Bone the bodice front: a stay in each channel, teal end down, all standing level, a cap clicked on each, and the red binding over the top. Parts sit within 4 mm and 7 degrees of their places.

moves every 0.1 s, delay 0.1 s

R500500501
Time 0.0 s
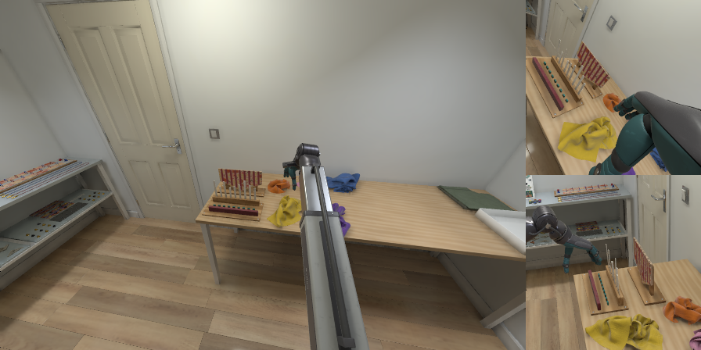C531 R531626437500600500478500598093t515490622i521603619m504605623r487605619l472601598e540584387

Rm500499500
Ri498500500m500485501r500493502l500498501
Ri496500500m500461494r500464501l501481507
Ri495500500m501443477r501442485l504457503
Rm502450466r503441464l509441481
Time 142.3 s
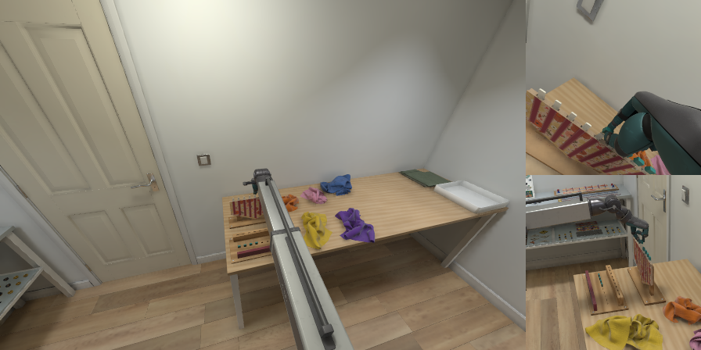C530 R488662472499600507482493598000t515541622i518558622m507533570r492529564l483531556e503615417

R501509501
hold
R501501500
hold
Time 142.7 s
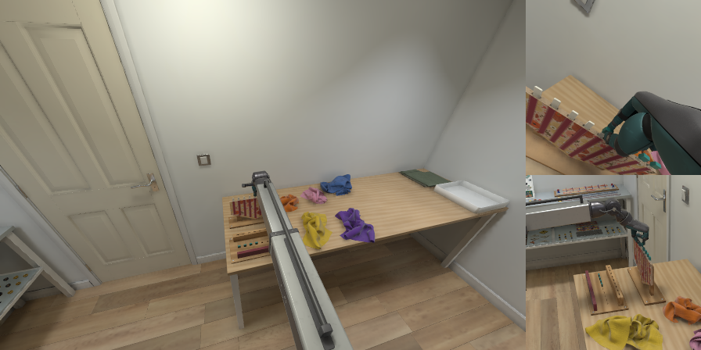C530 R488665472499600507484493599000t515541622i518558622m507533570r492529564l483531556e503617417

hold
R501504501t504519491i501485495m500500501r499500500l500500502
R501508501t506530483i504474489
R501510500t507536478i506468484
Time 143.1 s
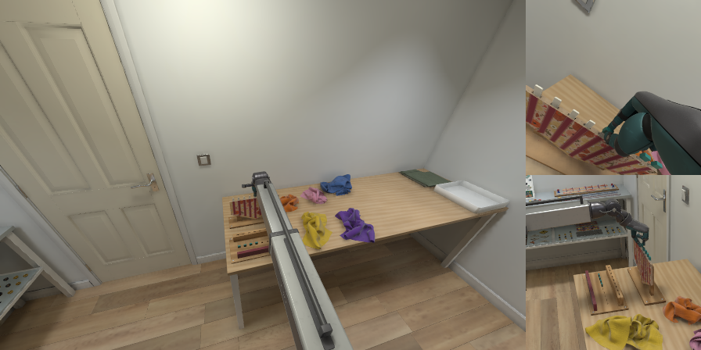C530 R489666472500600507484493599000t516542622i516557621m507533571r492529564l483531557e503618417

R500510500t507537477i507466482r500500499l501500501
R500510501t507537477m500500499l501500500
Rt507536478i507465481r500500498
hold
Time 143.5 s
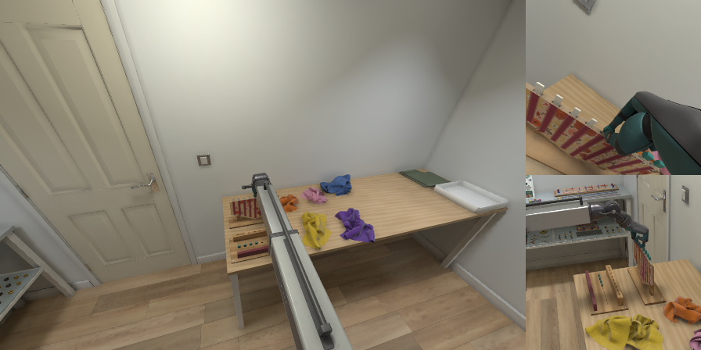C530 R488667472499600507484493598000t515543621i517558622m507533571r492529564l483531557e503619418

hold
R501504501t505528485i505472488r500500499
R500500500500500500500t502510496i502490497
R500500500t500499500i499500500m500500499r500500501
Ri499500500m500500499r499500500
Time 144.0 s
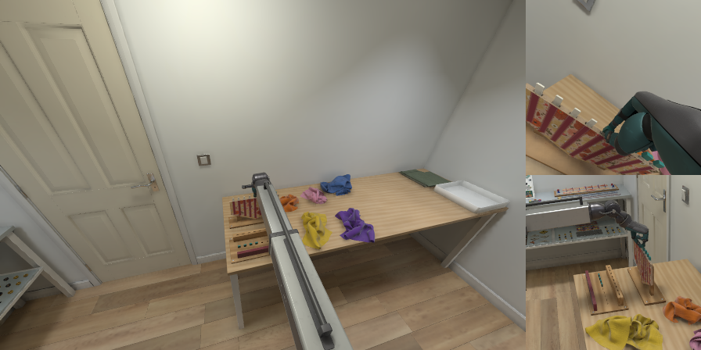C530 R488666472499600507484493598000t515542622i517560622m507533571r492529564l483531557e503618417

R501500501t500499500m500500501r499500500
Ri501500500m500500501r500500499
Rt500498499i500502500m500501500
R501499500t500491500i499507501m500501503r500500503l500500503
R501489498t500485500i499511501m500501505r499501507l500500505
R501480493t500493500i499503500m500501511r499501505l500501510
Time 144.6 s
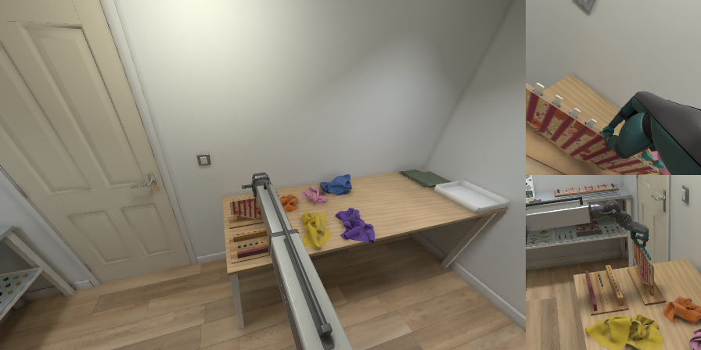C530 R489666471499600507484493598000t515535622i516565623m507534573r492529567l483531558e503617416

R503482477500497500500t500499500i500498500m500501507r500500503l500500505
R505491461500494500500i500496499m500502505r500501503l500500503
R505505454500494500500i500497500m500501503r500501503l500501502
R504516455500496500500i500498500m499501505r500501503l500501502
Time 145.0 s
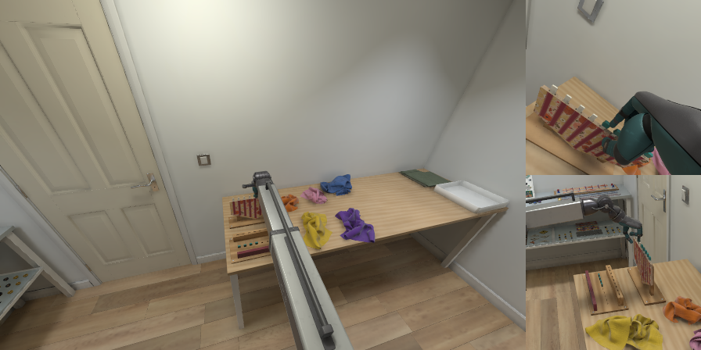C530 R490660459499600508479492597004t515531622i515565622m507536582r492530573l482531564e506614402

R503527459r500501503l500501502
R503534463499499500500m500501503r500501503l500501502
R502537465l500501505
R502538466l500500504
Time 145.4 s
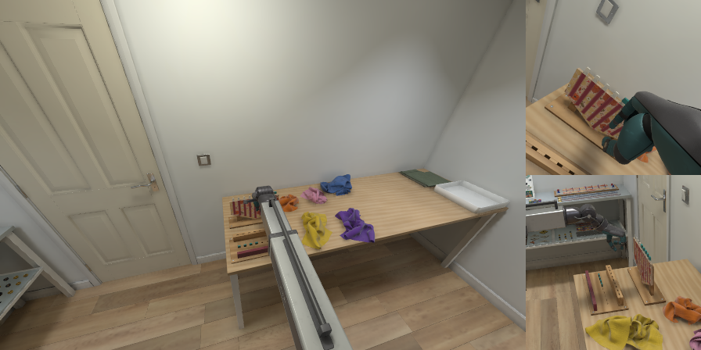C530 R491672441499600508476492597004t515531622i515564622m506536586r492531577l482532567e508626385

R502537466l500500502
R502537467l500500501
R501539473
R501540479
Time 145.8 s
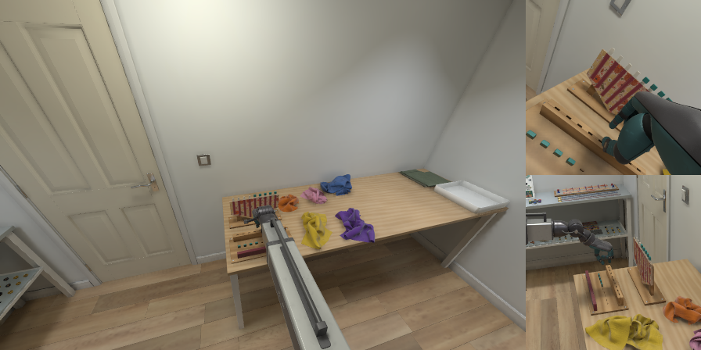C530 R492687428499600508476492597004t515531622i515564622m507537587r492531578l482532570e509636374

R501533489
R501523496
R501512500
hold
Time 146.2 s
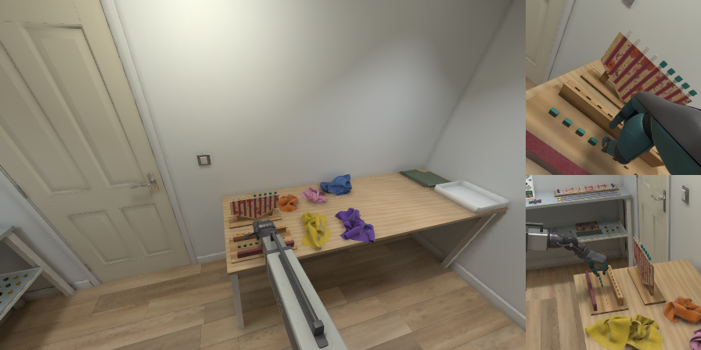C530 R492702421499600508476492597004t515531622i515564622m507537587r492531578l482532570e510648368

hold
hold
hold
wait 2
R500508501
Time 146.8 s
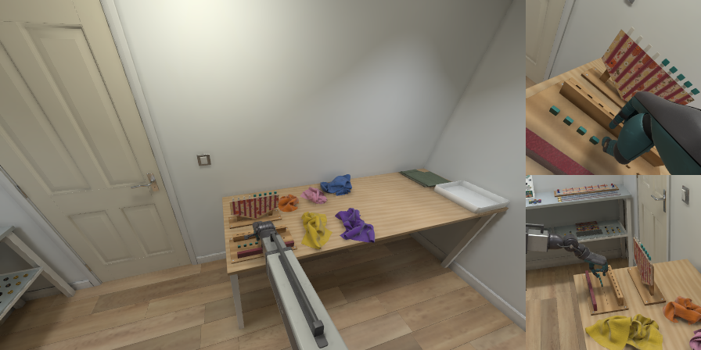C530 R492702421499600507476493597004t515531622i515564622m507537587r492531578l482532570e510648368

R500516501
R501521501
R501524500t500501500i500498500
R501521500t500505500i501495499
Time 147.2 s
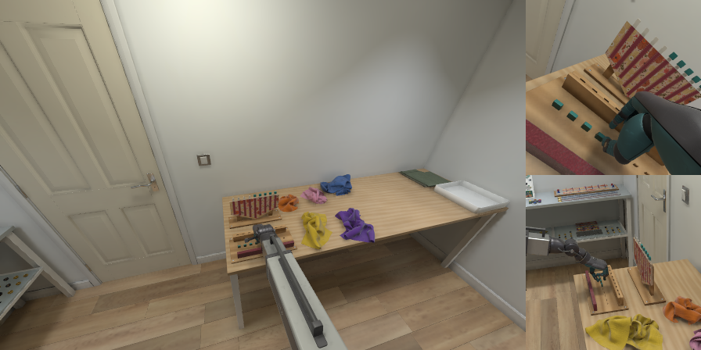C530 R492711421499600507476493597003t515532622i516563622m507537587r492531578l482532570e510655369

R500514501
R501507500t500504500
R501502498t500504500i500504501
Rt500504500i499504501
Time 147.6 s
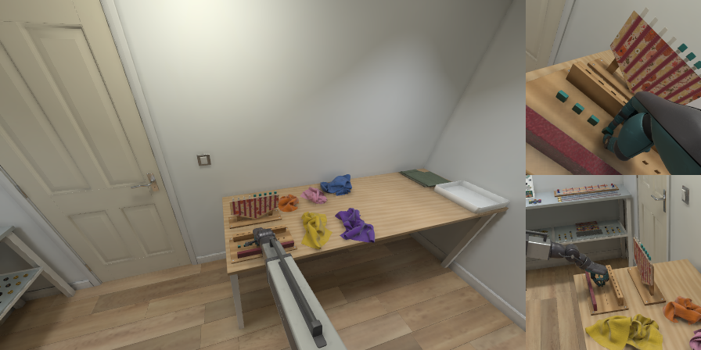C530 R492715421499600507476493597000t515537622i516560622m507537587r492531578l482532570e510659368

Rt500504500i499508501
Rt500504500
Rt499504500
Rt500502499i500496500
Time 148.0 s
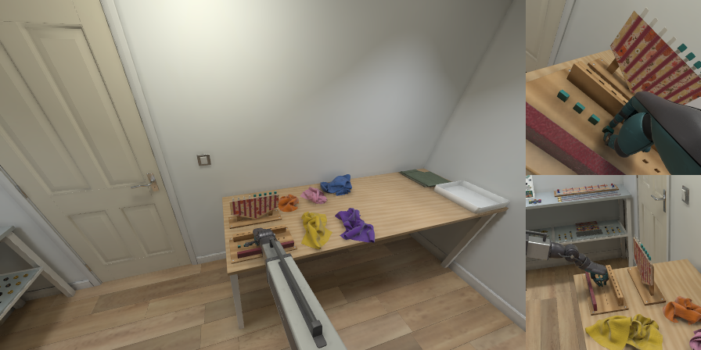C530 R492715421499600507476493597000t516540622i515568623m506537587r492531578l482532570e510659368

Rt500504498i501493499m500498497r500499497l501500498
Rt499504500i500497500m500499500r499500500l500500501
Rt499503500i500497499l500500501
Rr500500501
